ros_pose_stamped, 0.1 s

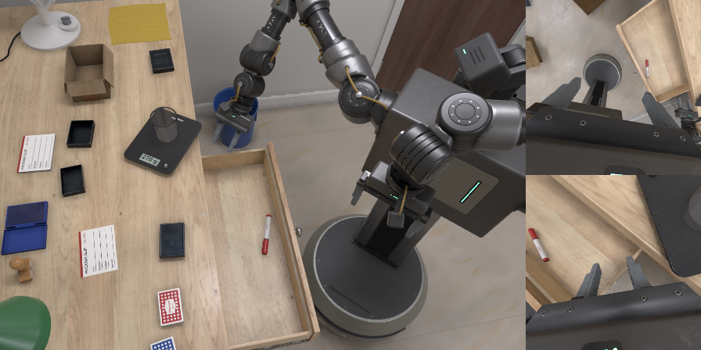R 219 -594 162, 60 -4 -80, 12 -98 14, 46. L 380 -70 524, 0 0 -100, 0 -100 0, 110. Camera 861 -81 1276, -47 -26 -84, -56 83 5
right_pose: {position: {x: 0.2193, y: -0.5936, z: 0.1616}, orientation: {x: 0.945, y: 0.078, z: 0.315, w: 0.049}}
right_gripper: {position: 0.0458}
left_pose: {position: {x: 0.3798, y: -0.0697, z: 0.5241}, orientation: {x: 1.000, y: 0.000, z: 0.000, w: 0.000}}
left_gripper: {position: 0.1100}

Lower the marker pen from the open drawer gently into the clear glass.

right_pose: {position: {x: 0.2464, y: -0.5680, z: 0.1149}, orientation: {x: 0.955, y: 0.102, z: 0.271, w: 0.055}}
left_pose: {position: {x: 0.3805, y: -0.0699, z: 0.5238}, orientation: {x: 1.000, y: 0.000, z: 0.000, w: 0.000}}
